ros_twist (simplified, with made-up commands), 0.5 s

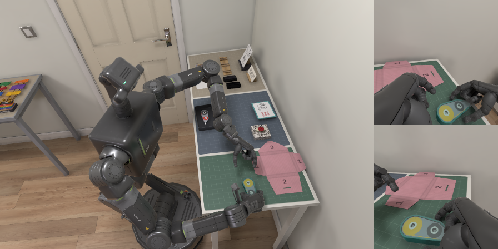R 524 -9 17, -23 64 -73, 93 36 2, 35, tips 15 15 125, 15 86 126, 6 44 67, -10 42 58, -22 41 53. L 483 86 95, 14 -72 -68, -98 -20 1, 46, tips 15 -5 125, 15 -88 125, 6 -43 74, -10 -40 66, -21 -39 60. Base. Camera 500 -544 1056, -27 62 -73, 95 29 -11

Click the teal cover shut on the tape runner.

right_twist: {linear: {x: -0.005, y: -0.041, z: 0.082}, angular: {x: 0.07, y: 0.03, z: 0.00}}
right_gripper: {position: 0.040}
right_thumb: {thumb_x: 0.000, thumb_y: 0.000, thumb_z: 0.000}
right_index: {index_x: 0.000, index_y: -0.005, index_z: -0.002}
right_middle: {middle_x: 0.000, middle_y: 0.000, middle_z: 0.007}
right_ring: {ring_x: 0.000, ring_y: 0.000, ring_z: 0.008}
right_little: {little_x: 0.001, little_y: -0.003, little_z: 0.009}
left_twist: {linear: {x: -0.041, y: 0.077, z: 0.057}, angular: {x: -0.24, y: -0.05, z: -0.27}}
left_gripper: {position: 0.045}
left_thumb: {thumb_x: 0.000, thumb_y: 0.000, thumb_z: 0.000}
left_index: {index_x: 0.000, index_y: 0.000, index_z: 0.000}
left_middle: {middle_x: 0.000, middle_y: 0.000, middle_z: 0.000}
left_ring: {ring_x: 0.000, ring_y: 0.000, ring_z: 0.000}
left_little: {little_x: 0.000, little_y: 0.000, little_z: 0.000}
cmd_vel: {linear: {x: 0.000, y: 0.000}, angular: {z: 0.000}}
